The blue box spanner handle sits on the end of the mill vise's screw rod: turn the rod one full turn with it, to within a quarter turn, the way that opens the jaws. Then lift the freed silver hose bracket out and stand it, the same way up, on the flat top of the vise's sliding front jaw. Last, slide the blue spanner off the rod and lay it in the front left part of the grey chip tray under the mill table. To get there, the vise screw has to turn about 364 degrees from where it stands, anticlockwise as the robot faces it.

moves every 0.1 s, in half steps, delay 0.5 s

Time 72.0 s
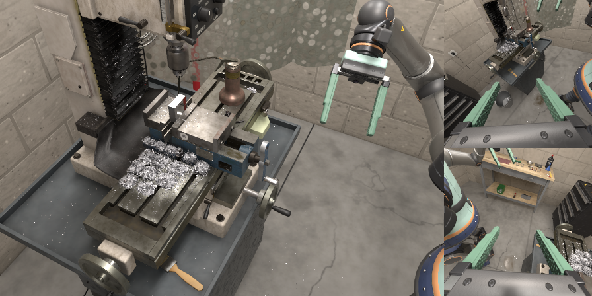C547 R561637391471555422405491528080e628654443 L551636286462554575592521532080e602659205

hold
R500494500 L500496500
R500482500e500482500 L500482500e500482500
R500468500e502466499 L500466500e500466500
R500456500e500456500 L500454500e500454500
R500446500e494452502 L500446500e496450501
R500452500e494456502 L500454500e496456501
R500464500e498466501 L500464500e500464500
R500468500e502466499 L500468500e502466499
R500466500e502464499 L500466500e502466499
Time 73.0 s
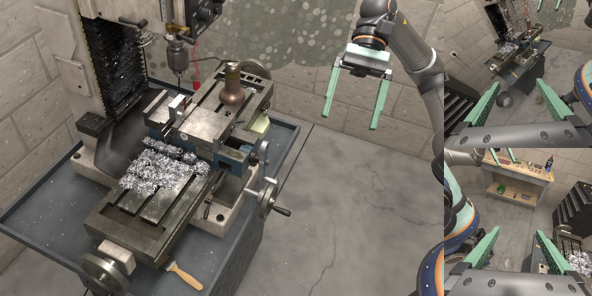C547 R561630391471555422405491528080e628648443 L551630286462554575592521532080e602652205

R500466500e502464499 L500466500e500466500
R500468500e502466499 L500466500e503466500
R500478500e508470497 L500476500e504474499
hold
hold
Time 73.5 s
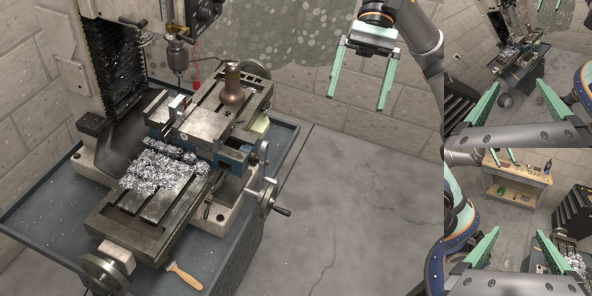C547 R561619391471555422405491528080e627637443 L551619286462554575592521532080e602642205

hold
hold
hold
R489514499496504495500
R475532497493508491494 L500500500
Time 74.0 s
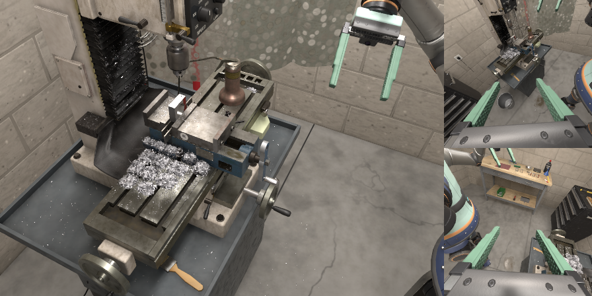C547 R561615391471555422405491528080e628632443 L551614286462554575592521532080e602637205

R461554496489514486500
R448574496487520480494
R445586498485524478500
R446588500485526478495e512504496
R451588503487528477500e510504497
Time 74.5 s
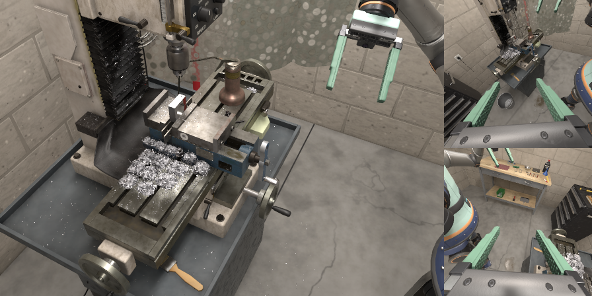C547 R557619390471553421405496532074e629632442 L551614286462554575592521532080e602637205

R457588506490530477496e513498497
R465588510491532479500e515496496
R471586515492532481495e515496496
R481584521495534481500e521496494
R486580524496534483495
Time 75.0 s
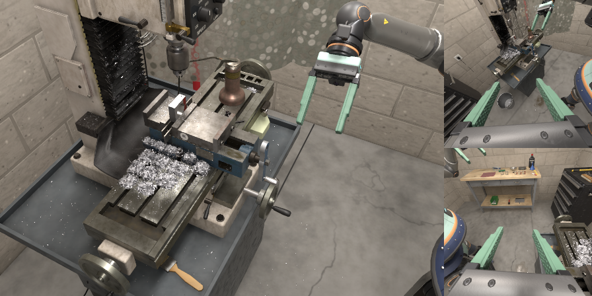C547 R544640390464549421415519550065e633632441 L551614286462554575592521532080e602637205

R493576526498534484500
R498574530498536484495
R505572532499536486500
R509568534500536487496
R510564535501536489500e524486491
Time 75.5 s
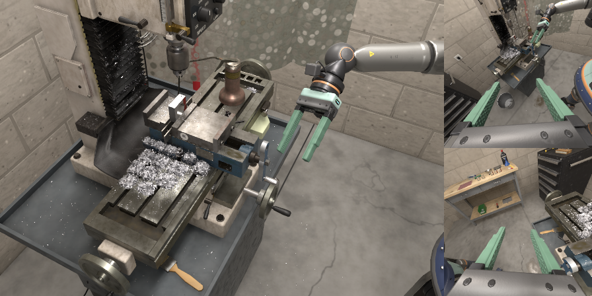C547 R537663394451551430439537570051e637631440 L551614286462554575592521532080e602636205

R512562534501536489500e518484493
R513558536500536487500
R513554536500536487500
R509552534500536487500
R506550533500534487500
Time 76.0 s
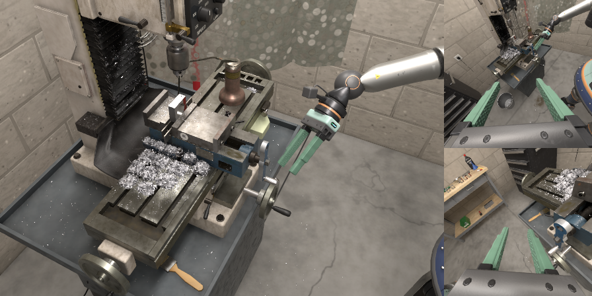C547 R537682403437558448470544585042e643628438 L551614286462554575592521532080e602637205

R504542530500532487500
R500536523500528487500
R498532520500526487500e388430510
R496534524500528484500e399456501
R494534525502528486500e412472499
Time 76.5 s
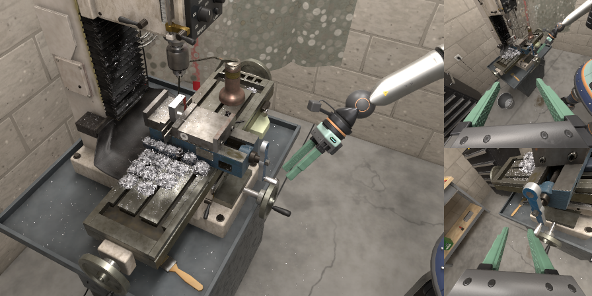C547 R540697412431565470505547588042e639617440 L551614286462554575592521532080e602637205

R495528517501522489500
R497516510501514492500
hold
hold
hold
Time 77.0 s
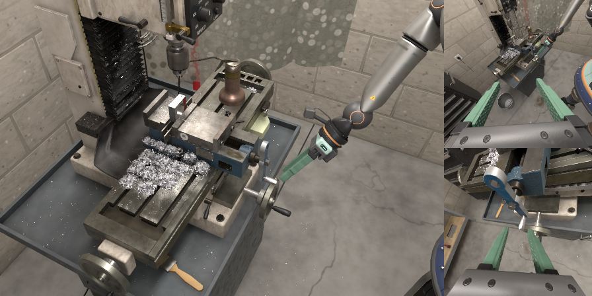C547 R539707419435575489536544583042e612601442 L551614286462554575592521532080e602637205

R491506495500500500495
R478512489500500500494
R467524491
R463534496
R468534498
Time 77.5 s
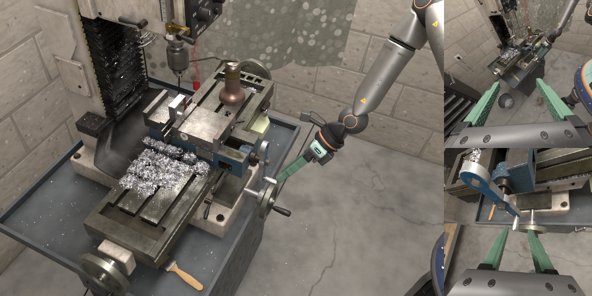C547 R539708419437577491540542581042e607600442 L551614286462554575592521532080e602637205

R476524499
R489512499
R497504500
hold
R500500500500500500464
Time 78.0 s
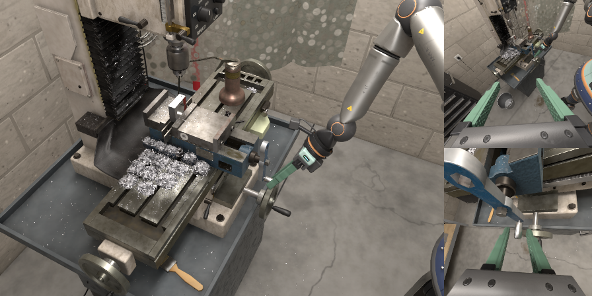C547 R531714418437577491540542581036e599607443 L551614286462554575592521532080e602637205

hold
hold
hold
hold
hold
hold
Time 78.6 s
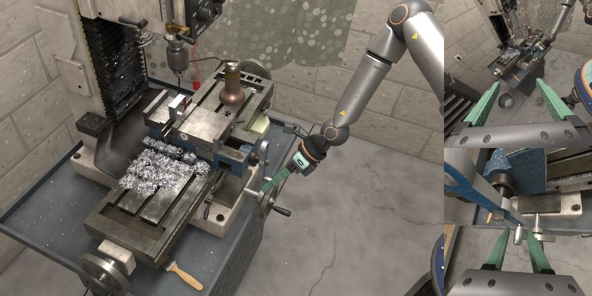C547 R529716418437577491540542581031e597609443 L551614286462554575592521532080e602637205

hold
R504498512
R510496523
R516490536
R525482554
R531468568
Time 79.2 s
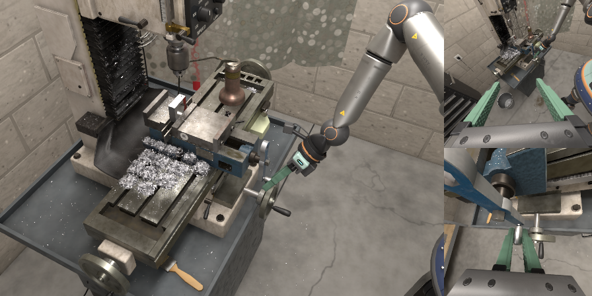C547 R529716418437577491540542581016e597609443 L551614286462554575592521532080e602637205

R524460553
R518448542
R513438533
R507430518
R497426502
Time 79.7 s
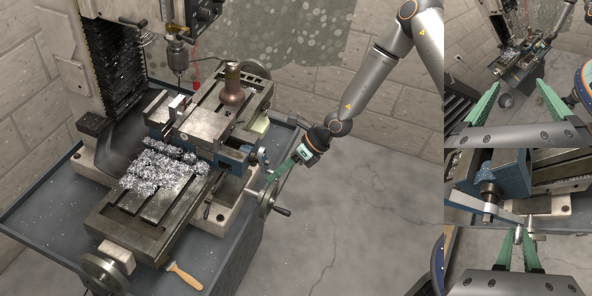C547 R533712426437577492541543581017e605605443 L551614286462554575592521532080e602636205

R488426484500500503500
R478428466
R468440447
R461454432
R457474424
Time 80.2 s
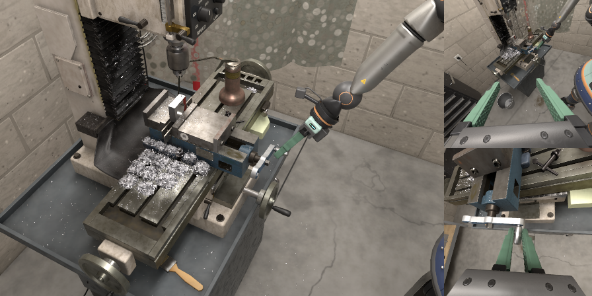C547 R537697433438578492542541581017e617594440 L551614286462554575592521532080e602637205

R459492426497496502500
R461510429
R462524433
R468536441
R472548448
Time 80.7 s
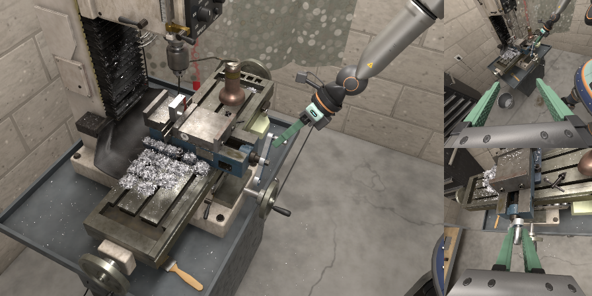C547 R532682422437577494542541581017e609578431 L551614286461554575592522532080e602636205

R479558461
R483566472
R494572489
R501574504
R512572524e497570531
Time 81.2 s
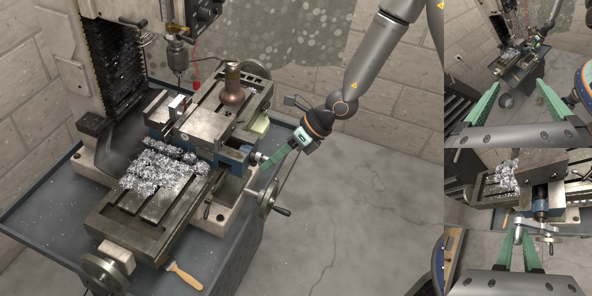C547 R524689406437577493542541581017e587578426 L551614286461554575592521532080e602637205

R521570542e508562529
R527558560
R532544569
R531522568
R529508562
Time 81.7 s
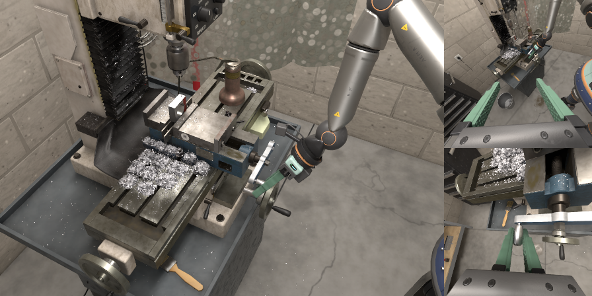C547 R522707402437577491540543581017e579596432 L550614285462554575592521532080e602636205

R523500548
R519498536
hold
R507502509
R505502506
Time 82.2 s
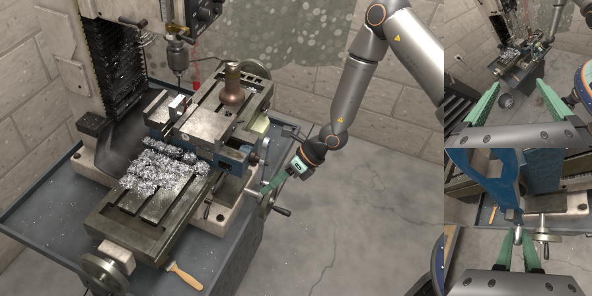C547 R528716416436577491540542581016e584603437 L550614286462554575592521532080e602636205

hold
R500500500
hold
R500500500
hold
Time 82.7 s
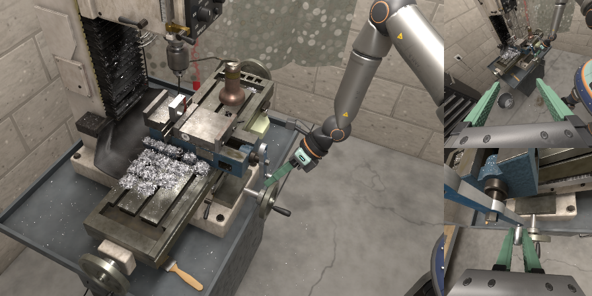C547 R530715420436577492540542581016e585602437 L550614286462554575592521532080e602636205

R500500500500500500520
hold
hold
hold
R501500502
R514494502
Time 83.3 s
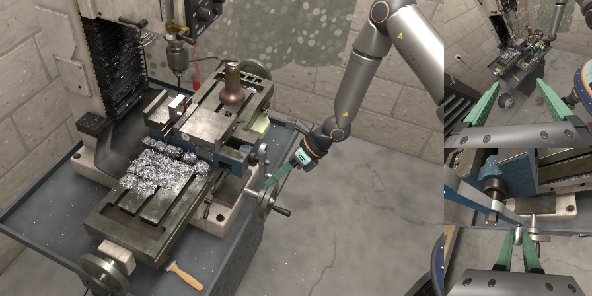C547 R530715420436577492541542581016e585602437 L551614286462554575592521532080e602636205

R528484500
R534478498
R534474498501500502510
R531466513505502509500
R527454534508504519516
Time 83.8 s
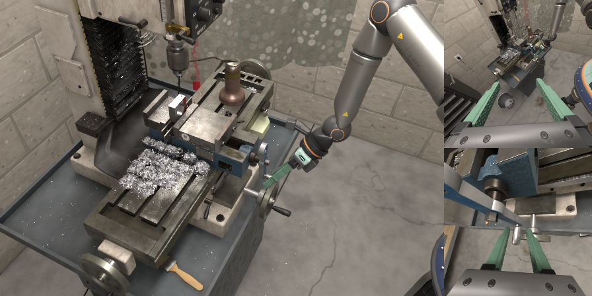C547 R531715420436577492540542581036e585601437 L551614286462554575592521532080e602636205

R512440557513506526500
R495426573518508529507
R475420571524510530500
R457418562525510528508
R439422549527510527500
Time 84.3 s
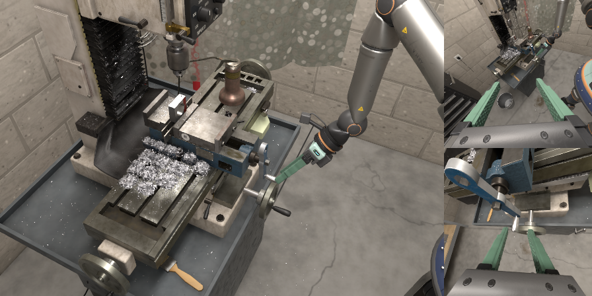C547 R539708422433574495540542582050e586593434 L551614286462554575592521532080e602636205

R423424538527510524505e498482488
R413430529526512520500e490488487
R404436518527512517500
R401448510525510508500
R397460505521508501500
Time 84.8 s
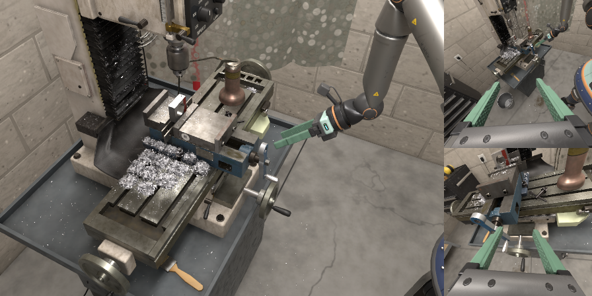C547 R532685441415550515536534587069e589585431 L551614286462554575592521532080e602636205

R394472505518506493500e459500481
R394482505513506484500e447496468
R396492504510504477500e437492453
R403502503505502471500e427490438
R423506500502500473500
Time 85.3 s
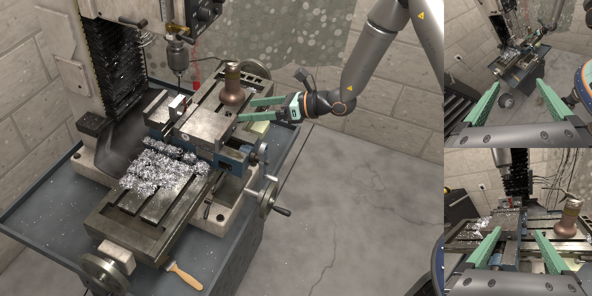C547 R509670445412535532540520589074e585583428 L551614286462554575592521532080e602636205

R450506499499500480500
R476504502500500490500
hold
hold
hold
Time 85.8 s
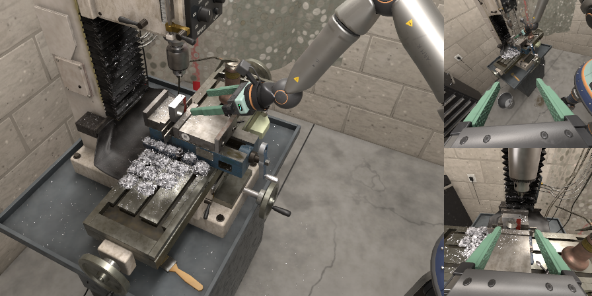C547 R480668446422549538545502589074e569582416 L550614286462554575592521532080e602636205

hold
R500500500
R501502502
hold
hold
hold
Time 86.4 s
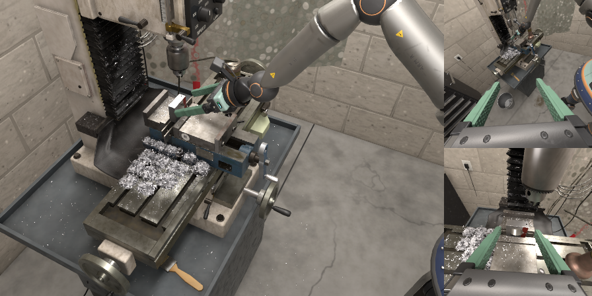C547 R477668446424553538545500589074e565582412 L551614286462554575592521532080e602636205

R491508505
R479516509
R468526515
R462530517
R467528516
R476520512
R488508504
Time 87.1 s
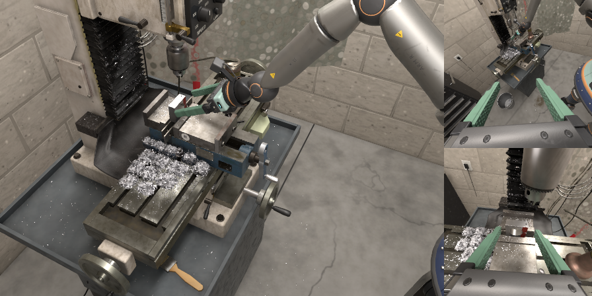C547 R475670446424553538545500589074e564584413 L551614286462554575592521532080e602636205

hold
hold
R500500500500500500460
R498500501500500500460
R500500500500500500460
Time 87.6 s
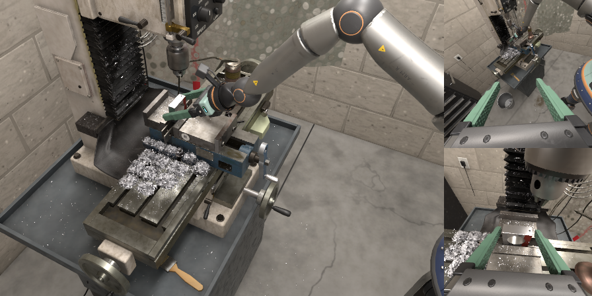C547 R467676450424553538545500589074e559593413 L551614286462554575592521532080e602636205

R500500500500500500460
R500500500500500500490
R500500500500500500490
R500500500500500500490
hold
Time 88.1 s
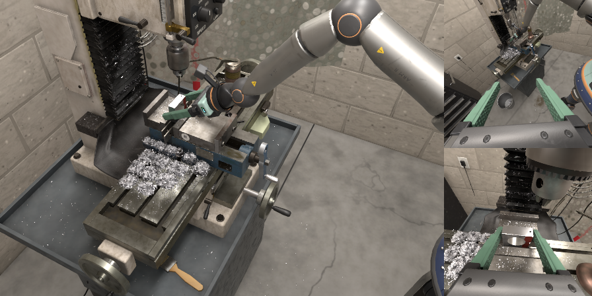C547 R467676450424553538545501589056e559593413 L551614286462554575592521532080e602636205

hold
hold
hold
hold
hold
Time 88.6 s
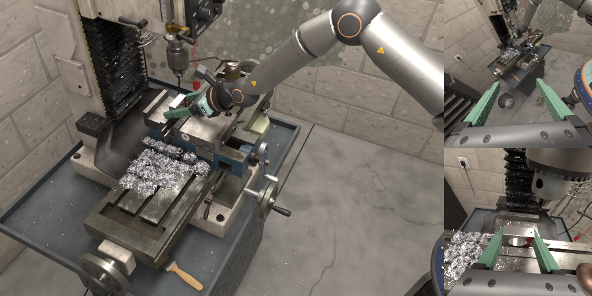C547 R467676450424553538545501589054e559593413 L551614286462554575592521532080e602636205

R499500498
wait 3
R500490500
R502480499
R514474492
R528476483
R543482476
R553492473
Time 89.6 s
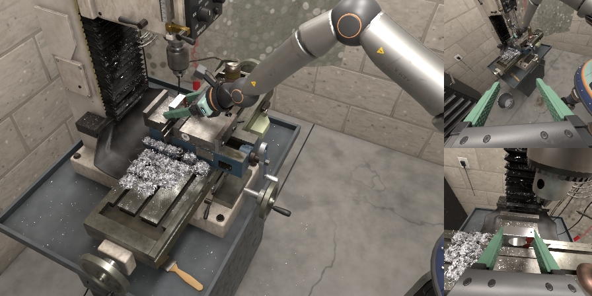C547 R467676450424553538545501589054e559592413 L551614286462554575592521532080e602636205

R554502472
R550510473
R538518480
R523524487
R509520495
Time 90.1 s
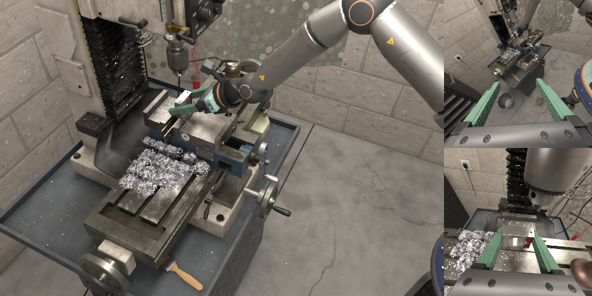C547 R474671446424553538545501589054e564584413 L551614286462554575592521532080e602636205

R502514499
R500506500
hold
hold
R500502500500500500518
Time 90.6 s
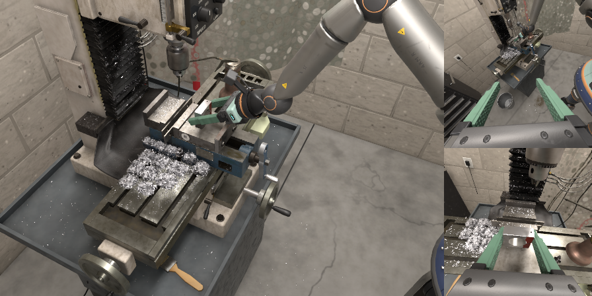C547 R484675441424553538545500589054e567583415 L551614286462554575592521532080e602636205

hold
hold
hold
R503498500
R512488496
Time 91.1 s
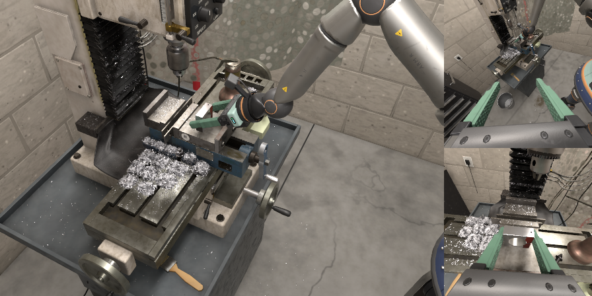C547 R484676441424553538545500589058e566583415 L551614286462554575592521532080e602636205

R520474489
R526464484
R530462483e536466500
R524472486501498504500e536480513
R515484490502496509496e525498521
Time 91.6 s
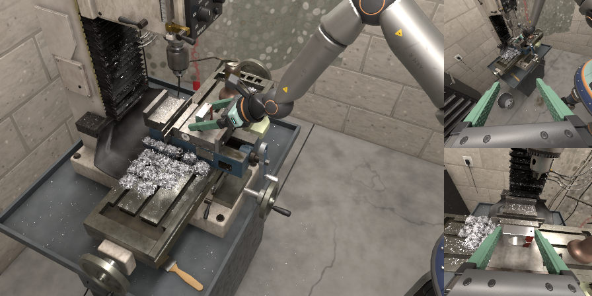C547 R486674440424553538545500589072e567582415 L550614286462554575592521532080e602636205

R516492488507492518500
R521496478508488527496
R533502464511488533500
R545504454512488534495
R558508444513490533500
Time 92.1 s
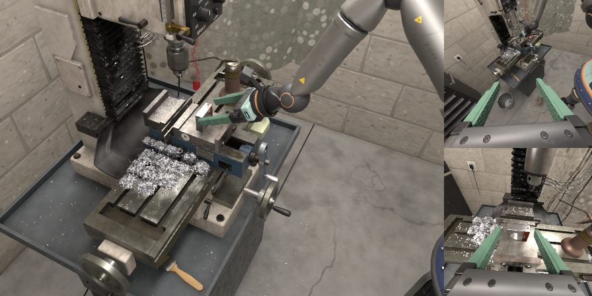C547 R492667437422550537544501590068e575576416 L551614286462554575592521532080e602636205

R571510438516492533494e490588539
R580508436521494532500
R585508440522498531494
R588510447524502530500
R586516460524504530500
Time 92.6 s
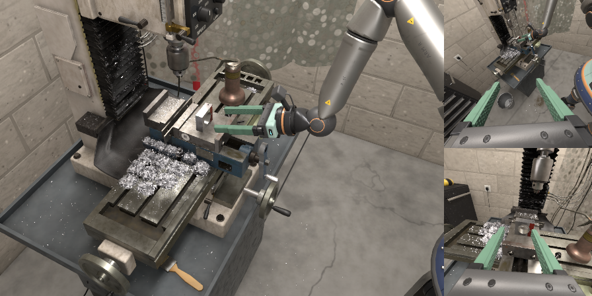C547 R502668427408522532533502594059e578590429 L551614286462554575592521532080e602636205

R574532477524506530500
R562550491522508531500
R547572501518506532500e602642475
R533588509511504533500e598634453
R522594515507504528500e574618439
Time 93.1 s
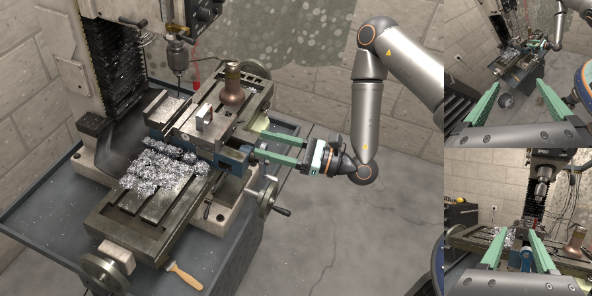C547 R525671412406490532533493594047e587625441 L551614286462554575592521532080e602636205

R517592515504504525500e548602429
R510572513502502519500e527576438
R506552511500502510500
R502526506498500504500
R501510502498500501500
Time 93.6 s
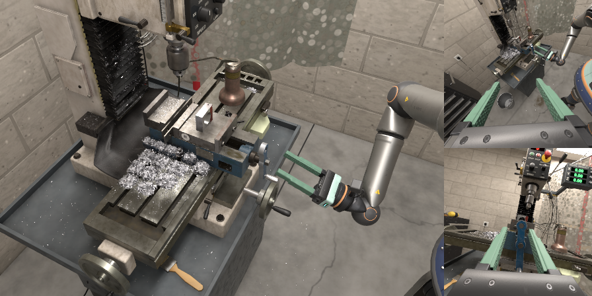C547 R536690414416459536543491590047e613663432 L551614286462554575592521532080e602636205

hold
hold
R486498508503500498497
R472496517505500496494
R459494522506500498500
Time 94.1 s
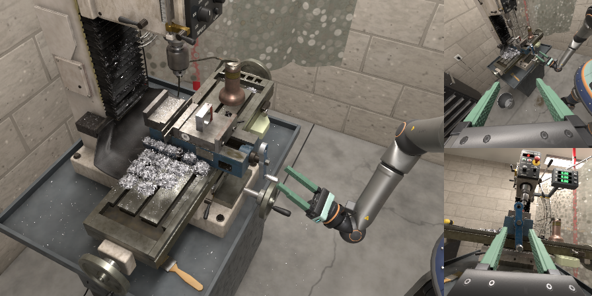C547 R538702416422450536545495589047e617675422 L551614286462554575592521532080e602636205

R454494526506500498500
R457496524506500495500
R468498518505500496500
R483498511
hold
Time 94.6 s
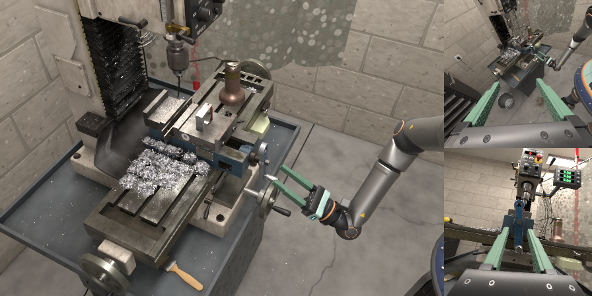C547 R533701419421450535545492589041e614674423 L551614286462554575592521532080e602637205

R500500500
R502500499500500500460
hold
hold
hold
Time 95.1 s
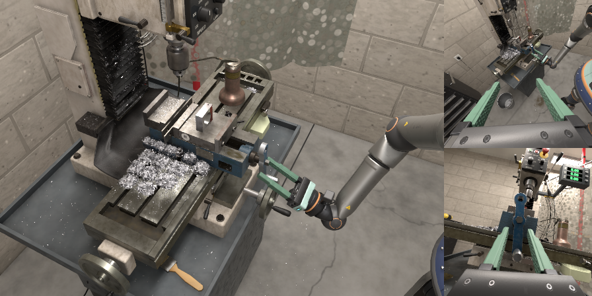C547 R526700423420450533544488589041e611673424 L551614286462554575592521532080e602637205

hold
hold
hold
hold
R512500493
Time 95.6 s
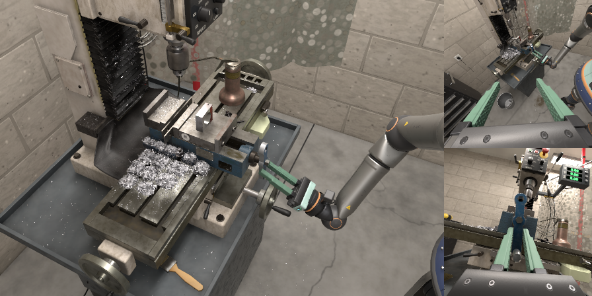C547 R526700423420450533544488589020e611673424 L551614286462554575592521532080e602637205

R527500486
R536500481
R537502476500500500500
R517508461498498491500
R491518443495498481500
R468528431490498472500
R455538424487498467500
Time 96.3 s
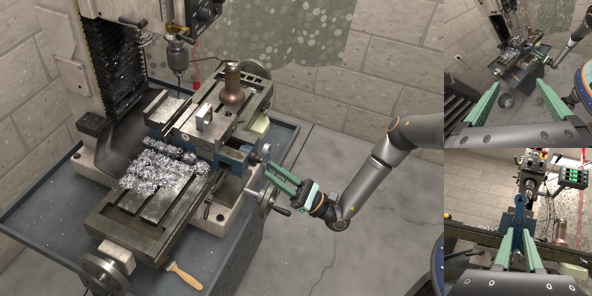C547 R530700421420451534544488589020e613672425 L550614286462554575592521532080e602637205

R450546425483498465500
R452548433483498465500
R455550444484498464500
R454550449484498464500
R457546455484500464500e475512482
